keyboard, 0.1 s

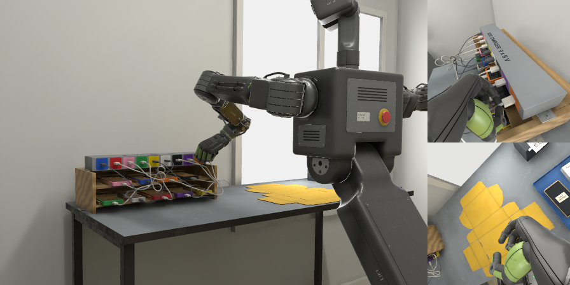R 527 38 1807, -77 42 -48, 1 77 64, 8, tips 17 30 107, 18 64 108, 6 44 74, -10 40 66, -21 39 59. L -41 157 1630, -27 89 37, 83 1 56, 0, tips 18 -37 106, 20 -51 108, 7 -44 72, -10 -40 64, -21 -39 58. Base. Camera 303, 0 5 100, 100 -1 0

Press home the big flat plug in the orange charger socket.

L> a1 r1 w2 middle 0 0 -2 ring 0 0 -2 little 0 -1 -2
